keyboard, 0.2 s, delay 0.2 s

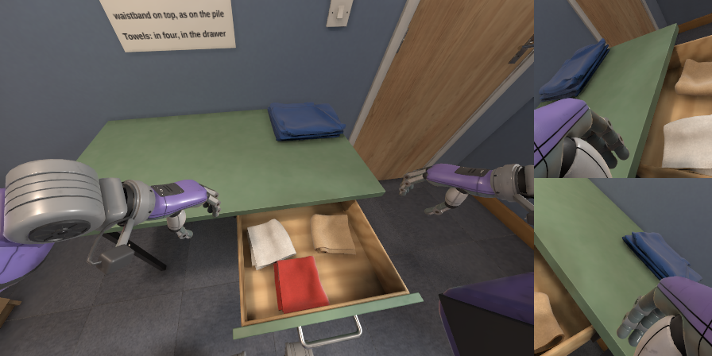R 377 373 252, -5 100 8, -55 -9 83, 50, tips 15 14 124, 21 79 125, 4 80 126, -12 80 122. L -142 352 183, 2 100 2, -63 3 -77, 51, tips 15 -14 124, 21 -80 125, 4 -79 125, -13 -80 122. Base. Head -9 49. Camera 1245, 0 75 66, 100 0 0

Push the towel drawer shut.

L> a25 r3 w3 q4
